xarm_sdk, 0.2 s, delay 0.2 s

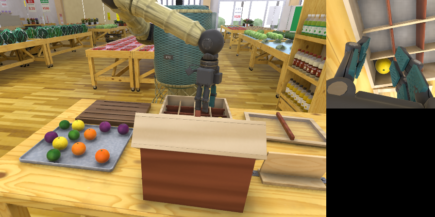R 605 343 106, 0 0 -100, -98 18 0, 49. Base. Camera 1324 509 423, -82 -40 -42, -44 90 0
arm.set_servo_cartesian([605.3, 342.8, 106.3, -180.0, 0.1, -100.2])
arm.set_gripper_position(373)
base.move(0.0, 0.0, 0.0)

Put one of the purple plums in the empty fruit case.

arm.set_servo_cartesian([659.6, 257.5, 104.5, -180.3, 0.3, -62.3])
